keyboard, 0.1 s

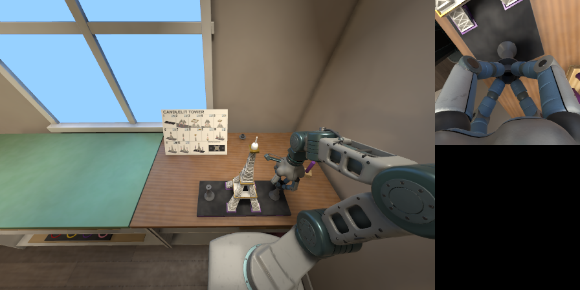R 297 594 349, 3 100 0, 94 -2 34, 21, tips 0 -19 156, 21 0 156, 0 21 156, -19 0 157. Base. Head 0 45. Camera 754, 0 71 71, 100 0 0

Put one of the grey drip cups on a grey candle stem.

> x13 thumb 0 -22 13 index 32 -2 24 middle 0 35 27 ring -34 -2 27
